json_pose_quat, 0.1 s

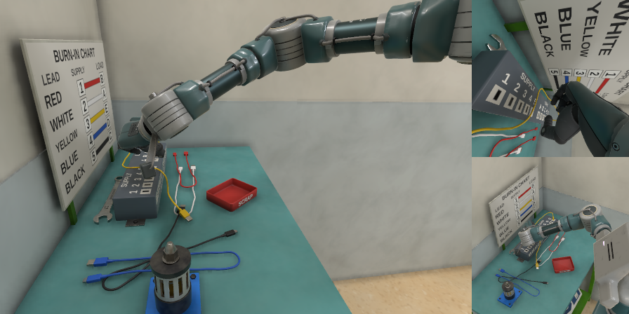R 618 -449 933, -19 -71 -68, 95 -30 5, 13, tips 17 27 107, 17 67 107, 6 43 75, -10 41 66, -21 40 59. Base. Camera 516 203 1194, -18 -91 -39, -98 17 4
{"arm": {"position": [0.618, -0.449, 0.933], "rotation": [0.256, 0.746, 0.532, -0.308], "gripper": 0.013, "thumb": [0.017, 0.027, 0.107], "index": [0.017, 0.067, 0.107], "middle": [0.006, 0.043, 0.075], "ring": [-0.010, 0.041, 0.066], "little": [-0.021, 0.040, 0.059]}, "base": [0.000, 0.000, 0.000]}

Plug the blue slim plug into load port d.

{"arm": {"position": [0.619, -0.423, 0.933], "rotation": [0.205, 0.796, 0.495, -0.282]}}
